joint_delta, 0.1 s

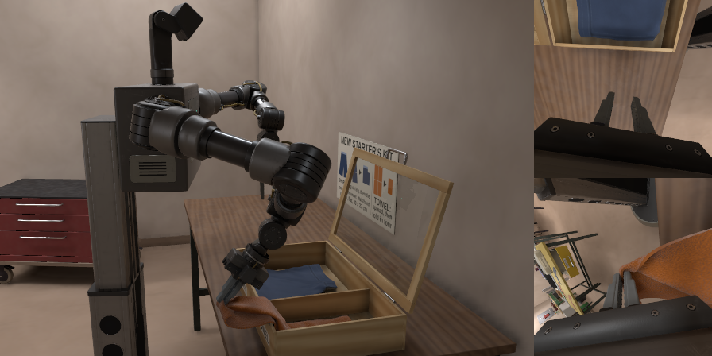R joints 79 30 -126 120 -67 9 -105, 222 -265 153, -61 -12 -78, 77 16 -62, 6. L joints 100 55 -118 136 -72 -9 79, 361 339 264, 0 0 -100, -100 -2 0, 30. Torso joints 909. Base. Camera 294 -1403 717, 3 98 -22, 100 -4 -1

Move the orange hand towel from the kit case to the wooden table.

R494500498497502494498502 B500500500
